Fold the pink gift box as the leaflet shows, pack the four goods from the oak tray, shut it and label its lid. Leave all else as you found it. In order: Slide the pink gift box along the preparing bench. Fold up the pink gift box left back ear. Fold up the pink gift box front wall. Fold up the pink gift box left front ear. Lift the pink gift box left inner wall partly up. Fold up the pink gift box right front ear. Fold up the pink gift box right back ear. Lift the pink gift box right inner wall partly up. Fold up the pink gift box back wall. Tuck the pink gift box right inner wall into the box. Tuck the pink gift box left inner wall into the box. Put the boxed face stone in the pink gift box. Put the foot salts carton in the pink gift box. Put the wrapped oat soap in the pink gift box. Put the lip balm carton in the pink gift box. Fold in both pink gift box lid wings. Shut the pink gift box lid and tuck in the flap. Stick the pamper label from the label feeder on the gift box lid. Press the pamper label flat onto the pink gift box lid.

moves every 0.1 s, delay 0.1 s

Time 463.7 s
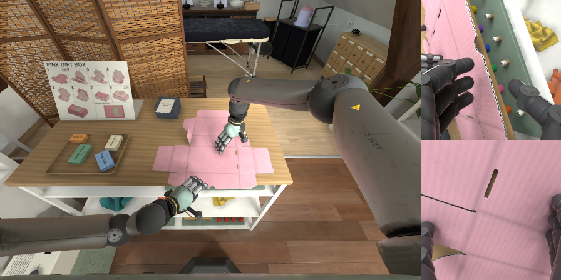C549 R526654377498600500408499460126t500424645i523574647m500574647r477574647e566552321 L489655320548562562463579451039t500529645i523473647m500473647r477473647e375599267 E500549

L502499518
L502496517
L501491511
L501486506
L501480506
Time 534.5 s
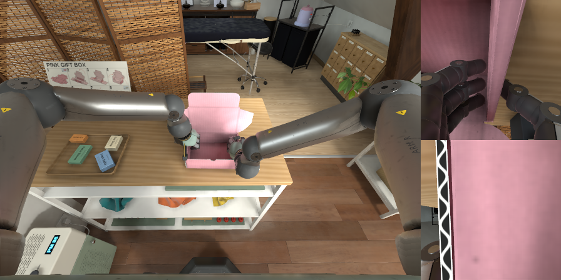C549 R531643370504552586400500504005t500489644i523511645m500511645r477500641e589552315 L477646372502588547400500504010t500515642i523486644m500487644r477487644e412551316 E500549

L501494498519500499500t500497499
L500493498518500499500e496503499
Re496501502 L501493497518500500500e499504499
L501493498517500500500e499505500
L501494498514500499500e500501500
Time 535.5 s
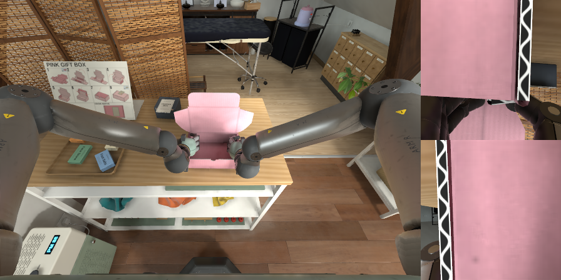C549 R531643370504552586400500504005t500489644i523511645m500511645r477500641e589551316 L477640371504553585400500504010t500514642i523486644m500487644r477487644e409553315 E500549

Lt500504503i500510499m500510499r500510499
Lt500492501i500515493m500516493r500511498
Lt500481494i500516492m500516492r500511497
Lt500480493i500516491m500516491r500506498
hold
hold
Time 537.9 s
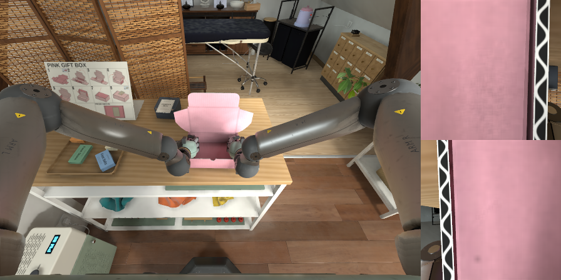C549 R531643371504551586400500504005t500489644i523511645m500511645r477500641e588551317 L478643373504550586400500504005t500516645i523493642m500493642r477500640e411554317 E500549

hold
hold
R501501499t500507497i500496498m500496498 L498505498t500494499i500503499m500503499
R501496499t500502499i500499499m500499499r500501500 L498497498t500498500i500501500m500501500r500500501
R501495499t500499500i500499500m500499500 L499495499t500500499i500500499m500499500
R501493498i500499500m500501500r500501500 L500493499t500501500i500500499r500499500
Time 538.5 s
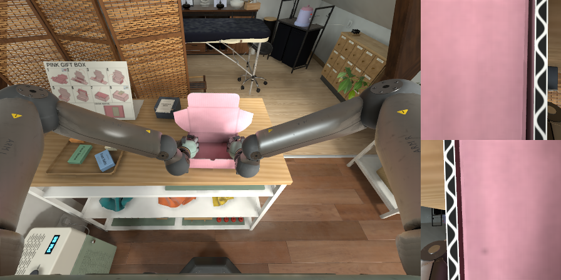C549 R531643370503553585400500504006t500489644i523512645m500512645r477500641e589551315 L477643372504552585400499505006t500517646i523492642m500493643r477501640e410554315 E500549

R500490497t500499500i500500499r500501500 L500490497t500501499i500500499r500498499e500495500
R500488497t500499500i500500499r500502501 L500487496t500502500i500499500m500499500r500498500
R500483496t500496500i500503500m500503500r500504501e502495500 L500482497t500504500i500497500m500497500r500496500
R501476495t500491500i500508501m500508501r500513503 L499476496t500507499i500490502m500489501r500487503
R507464490499500500500t500488500i500514501m500513501r500519504 L492466492t500509499i500483503m500483502r500481505
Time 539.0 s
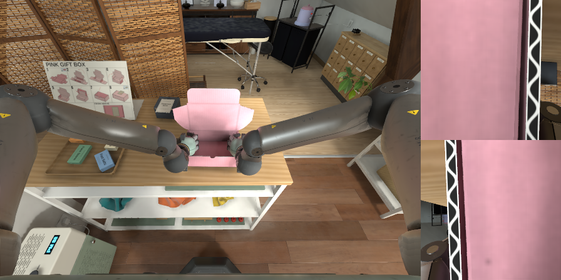C549 R531637369504553585400500504010t500487644i523514645m500514645r477502641e592551314 L477637371504553585400500505011t500519646i523490642m500490643r477499640e407553314 E500549

R516458482497500500500t500486500i500514501m500514501r500521504e522482489 L483462488498500500500t500510499i500482503m500482503r500478505e477490488
R526466470490500500500t500486501i500514501m500514501r500519503e531474482 L468472486493500500500t500511500i500483503m500484503r500480504e465483480
R534480460483500501500t500487500i500512500m500512500r500516501e538465473 L456487485489499500500t500512500i500486502m500486502r500482503e457483471
R538489455479500501500i500507500e545468464 L449498485486499501500t500512500i500487501m500487501r500484501e454488464
R538492455478500501500i500503500m500503500r500507500e547480459 L448502485485500501500t500512500i500488500m500488500r500487500e457492461
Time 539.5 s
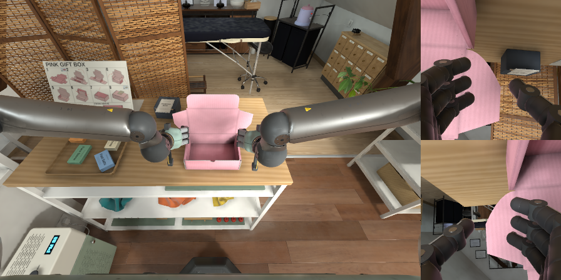C549 R542621357503565576400500504045t500470645i523532646m500532647r477528646e606539305 L464623365504561579400500505046t500532645i523467647m500468647r477471646e391547304 E500549

R539493455477500501500i500499500m500499500 L447503486485500500500i500493500m500493500r500491500e458495458
R540493454477500501500 L448504485485500500500i500497500e464499459
R540493454477500501500i500499500 L447504485485500501500e471500462
R539494455477499501500e530496453 L447503486485500501500e478499464
R539494456477499500500e524498457 L447503487484500501500
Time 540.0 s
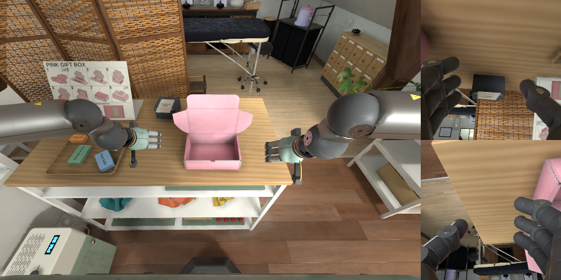C549 R564617333502589545400500504053t500464645i523534646m500535646r477534646e630533280 L436625358503580560400500505068t500543645i523457647m500458647r477458647e370545282 E500549

R536494459478500501500e518497462 L447504487484499501500
R522497474485500501500 L448504486485499501500
R508499490 L447504486485500501500
L448504487485500500500
L447504487485499501500
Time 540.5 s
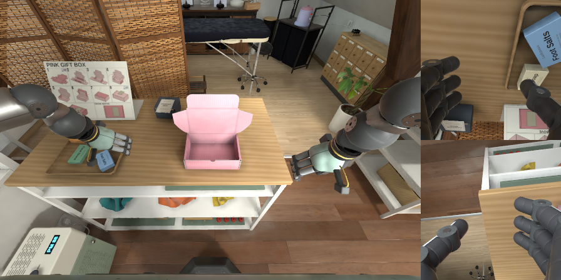C549 R578615316500598518400500503053t500464645i523534646m500534646r477534646e638533264 L407628351502594535400500505068t500544645i523457647m500457647r477458647e362545269 E500549

L448504486485499501500
L449503486485500501500e503495506
L448503486485500501500e506492512
L451503487486500501500e508491516
L470502492491500501500
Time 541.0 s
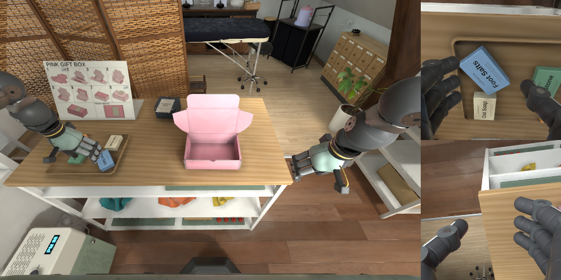C549 R578615316501598517400500503053t500464645i523534646m500534646r477534646e638533264 L378630343501600508400501505068t500544645i523457647m500457647r477458647e362544268 E500549

hold
L500499498
hold
hold
hold
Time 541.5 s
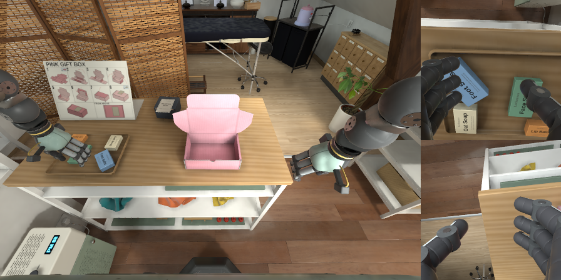C549 R578615316501598517400500503053t500464645i523534646m500534646r477534646e638532264 L370631341500600500400500505068t500544645i523457647m500457647r477458647e363542270 E500549

R501500499
R502500499
hold
hold
hold
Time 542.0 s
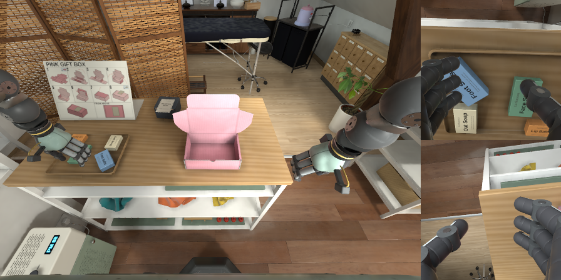C549 R578615316501599517400500503053t500464645i523534646m500534646r477534646e638533264 L371631341500600500400500505068t500544645i523457647m500457647r477458647e363542271 E500549

B503503500
B511511500
B523522499
B533531498
B537535498
B535534498
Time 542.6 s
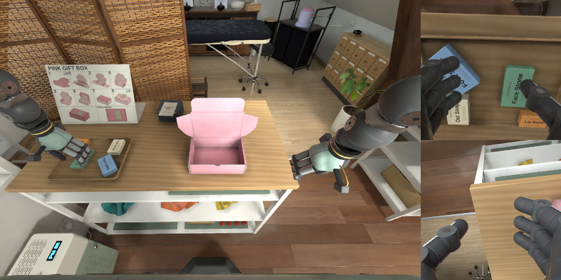C549 R578615317500598518400500503053t500464645i523534646m500534646r477534646e637533266 L370630342500600500400500505068t500544645i523457647m500457647r477458647e362543273 E500549

B527526499
B515515499
hold
hold
hold
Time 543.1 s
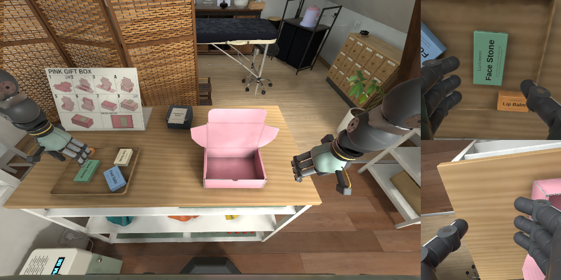C549 R580615315501599517400500503053t500464645i523534646m500534646r477534646e641533261 L372631340500600500400501505068t500544645i523457647m500457647r477458647e365542268 E500549

hold
hold
hold
hold
hold
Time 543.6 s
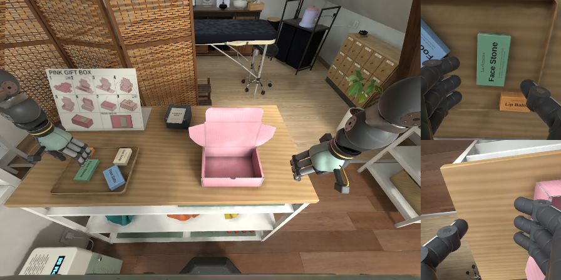C549 R579615316501599517400500503053t500464645i523534646m500534646r477534646e639533264 L371631341500600500400500505068t500544645i523457647m500457647r477458647e364542270 E500549

hold
hold
L501515504
L501527507
L501521504
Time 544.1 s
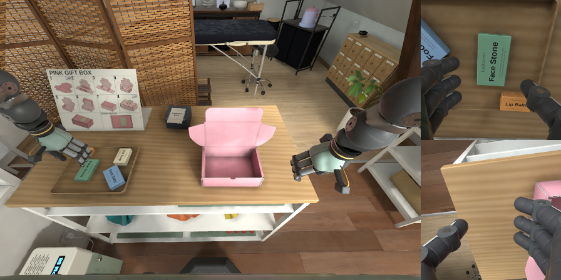C549 R578615316501598517400500503053t500464645i523534646m500534646r477534646e638533264 L371633342500600500400500505068t500544645i523457647m500457647r477458647e363543272 E500549

hold
hold
L500498498
L500501499
L499514499
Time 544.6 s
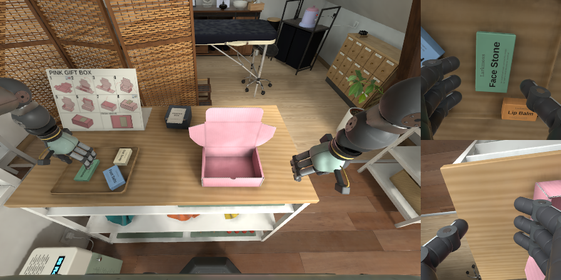C549 R578615316501598517400500503053t500464645i523534646m500534646r477534646e639533264 L371638343500600500400500505068t500544645i523457647m500457647r477458647e364545273 E500549

L498526499
L498528498
L499524499
L500518499
L501511499
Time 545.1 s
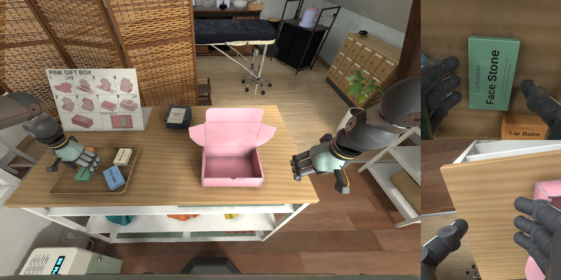C549 R578615316501599517400500503053t500464645i523534646m500534646r477534646e639533264 L370651343500600500400500505068t500544645i523457647m500457647r477458647e365549276 E500549

L501505499
hold
hold
Li500501500r500499500
L500500499t500498500i500502500m500502500r500502500
L500499499t500495500i500505500m500505500r500505500
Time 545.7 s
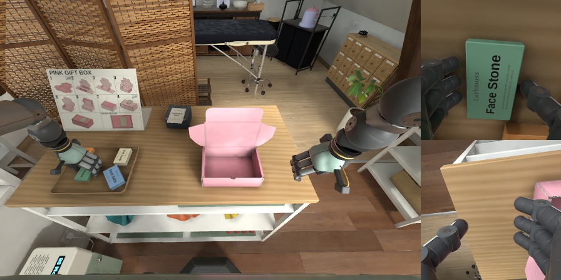C549 R578615316501598517400500503053t500464645i523534646m500534646r477534646e638533264 L370653343501600500400501505068t500544645i523457647m500458647r477458647e365550276 E500549

L500498499
Lt500495500i500505500m500505500r500505500
Lt500495500i500505500m500505500r500505500
Lt500495500i500505500m500505500r500505500
Lt500495500i500505500m500505500r500505500
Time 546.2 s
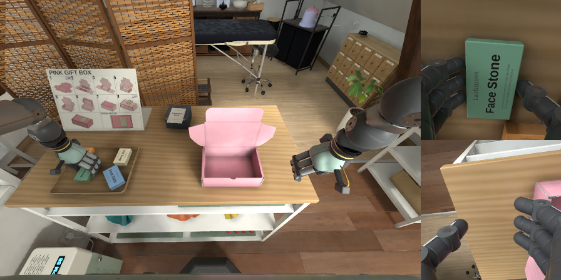C549 R578615316501598517400500503053t500464645i523534646m500534646r477534646e639533264 L370653343500600500400500505055t500537645i523464647m500465647r477465647e365550276 E500549

Lt500499500i500505500m500505500r500505500
L501497499t500498500i500501500m500501500r500501500
L501490499t500494499i500501500m500501500r500501500
L500481499t500490498i500502499m500502499r500502499
L500471499t500489498i500504499m500504499r500504499e499489497
L501468498i500505499m500505499r500505499e499486496
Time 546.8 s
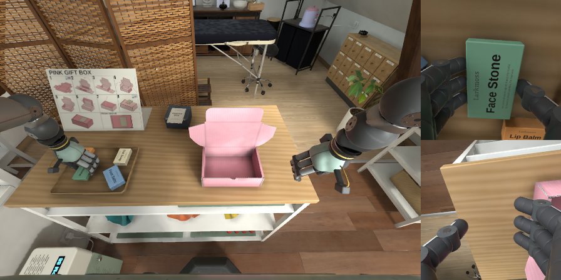C549 R578615316501599517400500503053t500464645i523534646m500534646r477534646e639533264 L370649343500600500400500505053t500536645i523466647m500466647r477466647e365549275 E500549

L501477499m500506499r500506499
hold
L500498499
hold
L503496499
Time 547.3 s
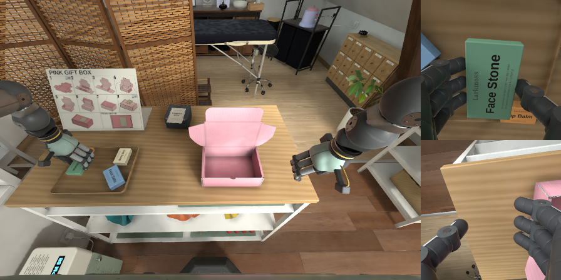C549 R578615316501598517400500503053t500464645i523534646m500534646r477534646e638533264 L370640343500600500400500505052t500536645i523466647m500466647r477466646e364545273 E500549

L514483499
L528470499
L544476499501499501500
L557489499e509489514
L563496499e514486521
